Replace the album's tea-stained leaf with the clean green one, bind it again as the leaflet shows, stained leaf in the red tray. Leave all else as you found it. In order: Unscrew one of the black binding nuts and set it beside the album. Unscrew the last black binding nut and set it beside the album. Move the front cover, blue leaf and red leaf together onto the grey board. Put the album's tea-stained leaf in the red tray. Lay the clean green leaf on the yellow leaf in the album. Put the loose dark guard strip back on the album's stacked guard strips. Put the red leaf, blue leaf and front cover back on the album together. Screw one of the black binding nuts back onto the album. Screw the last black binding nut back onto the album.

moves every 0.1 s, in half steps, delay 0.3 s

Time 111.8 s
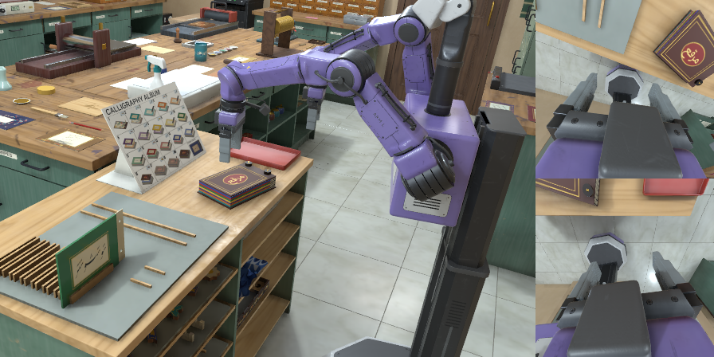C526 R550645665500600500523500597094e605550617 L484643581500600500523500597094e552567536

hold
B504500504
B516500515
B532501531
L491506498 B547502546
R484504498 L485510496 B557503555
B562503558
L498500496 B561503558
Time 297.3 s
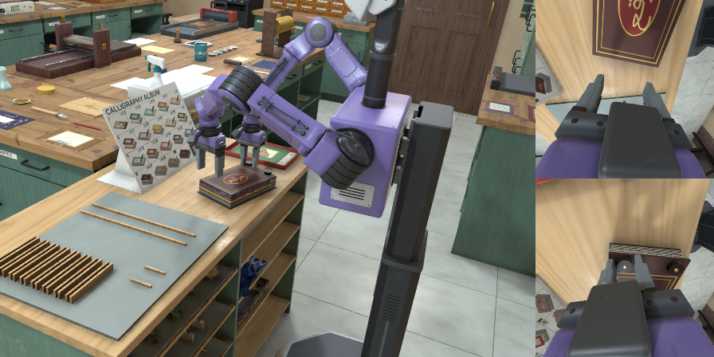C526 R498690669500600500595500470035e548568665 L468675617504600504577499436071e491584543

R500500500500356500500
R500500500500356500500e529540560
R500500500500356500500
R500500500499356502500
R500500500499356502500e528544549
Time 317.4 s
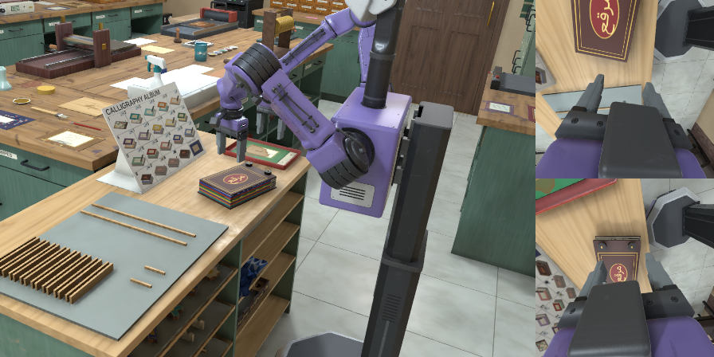C526 R514657663500600500587500450070e579549658 L484657610504600504577499436071e499569533

done
